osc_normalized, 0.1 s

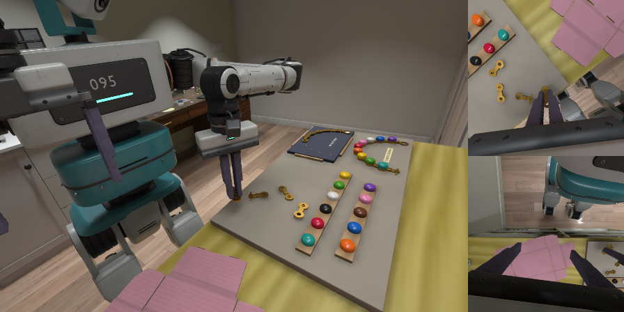R 305 -139 1053, 0 0 -100, 0 100 0, 128. L 327 155 892, 0 0 -100, -38 -92 0, 10. Base. Camera 666 -126 1221, -67 58 -47, 69 71 -10

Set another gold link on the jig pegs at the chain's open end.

[0.000, 0.000, 0.000, 0.000, 0.000, 0.000, -1.00, -0.012, 0.138, 0.002, -0.002, -0.003, -0.048, 0.99, 0.000, 0.000, 0.000]
